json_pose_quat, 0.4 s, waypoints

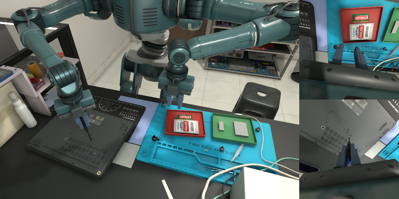R 505 -52 130, -2 0 -100, -73 68 2, 10. L 329 224 150, -1 0 -100, 4 100 0, 28. Base. Camera 824 327 625, -69 -28 -67, -35 94 -3
{"right": {"position": [0.505, -0.052, 0.130], "rotation": [0.009, 0.398, -0.918, -0.006], "gripper": 0.010}, "left": {"position": [0.329, 0.224, 0.150], "rotation": [0.008, -0.021, -1.000, -0.002], "gripper": 0.028}, "base": [0.000, 0.000, 0.000]}

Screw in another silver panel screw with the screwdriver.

{"right": {"position": [0.505, -0.052, 0.126], "rotation": [0.008, 0.396, -0.918, -0.005], "gripper": 0.000}, "left": {"rotation": [0.011, -0.018, -1.000, 0.002]}, "base": [-0.001, 0.000, 0.000]}
